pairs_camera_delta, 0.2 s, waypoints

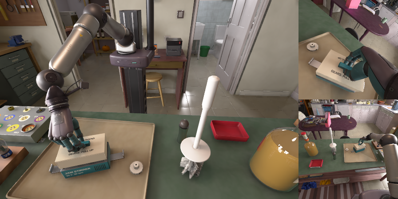R -245 156 500, 22 77 59, 22 55 -80, 10, tips 15 35 124, 24 59 125, 6 60 125, -10 40 60, -21 40 54. Base. Camera 536, -2 -82 -57

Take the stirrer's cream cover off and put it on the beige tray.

position x=+0 y=-3 z=-2 rotation rx=-0.2 ry=+0.0 rz=-0.3 grip=-10 thumb thumb_x=+2 thumb_y=+21 thumb_z=-8 index index_x=-2 index_y=-11 index_z=-4 middle middle_x=-1 middle_y=-10 middle_z=-4 ring ring_x=+0 ring_y=+1 ring_z=-2 little little_x=+0 little_y=+2 little_z=-3 | base forward=+1 left=+1 turn_left=+0.0
